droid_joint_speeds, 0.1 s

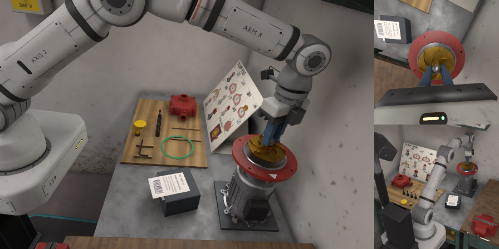R joints -4 45 62 0 73 -118, 732 45 287, 0 0 -100, 85 53 0, 22. Torso joints 476. Base. Camera 507 -429 637, 1 82 -58, 99 7 11

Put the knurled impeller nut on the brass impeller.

[0.00, -0.01, 0.02, 0.00, -0.02, 2.13, 1.00, 0.000, 0.000, 0.000, 0.00]
